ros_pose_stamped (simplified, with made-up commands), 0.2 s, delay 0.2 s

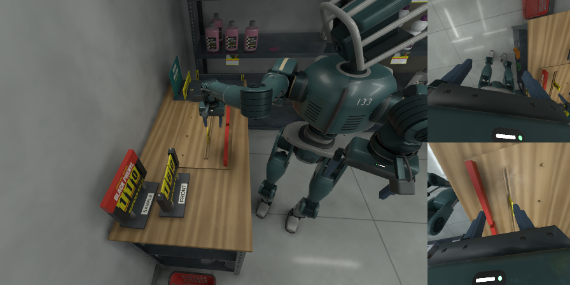R 197 -455 195, 0 -1 -100, 43 -90 1, 60. L 409 79 419, 0 0 -100, 0 -100 0, 110. Base. Camera 772 -80 863, -54 -36 -76, -50 87 -5
right_pose: {position: {x: 0.1971, y: -0.4548, z: 0.1950}, orientation: {x: 0.976, y: 0.219, z: 0.000, w: 0.004}}
right_gripper: {position: 0.0597}
left_pose: {position: {x: 0.4092, y: 0.0789, z: 0.4188}, orientation: {x: 1.000, y: 0.001, z: 0.000, w: 0.001}}
left_gripper: {position: 0.1100}
base: {forward: 0.0000, left: 0.0000, turn_left: 0.000}

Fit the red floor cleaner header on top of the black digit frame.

right_pose: {position: {x: 0.1196, y: -0.4398, z: 0.1401}, orientation: {x: 0.976, y: 0.219, z: -0.002, w: 0.002}}
left_pose: {position: {x: 0.4093, y: 0.0788, z: 0.4185}, orientation: {x: 1.000, y: 0.001, z: 0.000, w: 0.000}}
base: {forward: 0.0001, left: 0.0001, turn_left: 0.000}
